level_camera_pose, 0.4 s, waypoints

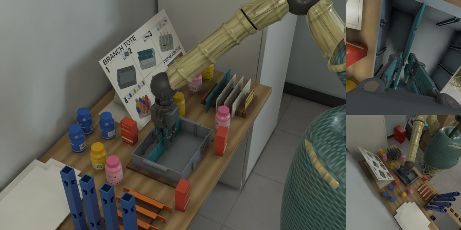R -36 1125 1124, 0 100 1, 88 0 -48, 17. Base. Camera 1187, -1 67 74, 100 1 0
R491781531500600501588500452017 B500500500

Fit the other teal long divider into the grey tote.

R492775532
